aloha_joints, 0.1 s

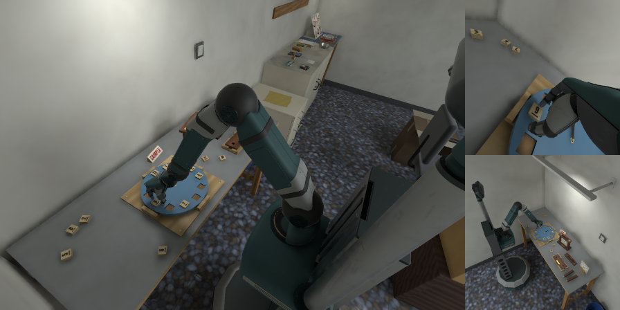R joints -10 35 120 -10 10, 563 113 70, -6 10 -99, 100 4 -6, 24, tips 15 19 125, 15 74 125, 7 43 73. Torso joints 650. Base. Camera 70 435 847, 34 -65 -68, -84 -54 9
[-0.180, 0.619, 2.093, -0.167, 0.178, 0.25, 0.015, 0.019, 0.125, 0.015, 0.074, 0.125, 0.007, 0.043, 0.073, 0.650, 0.000, 0.000, 0.000]

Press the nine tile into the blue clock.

[-0.183, 0.605, 2.084, -0.074, 0.177, 0.25, 0.015, 0.020, 0.125, 0.015, 0.074, 0.126, 0.007, 0.044, 0.074, 0.650, 0.000, 0.000, 0.000]
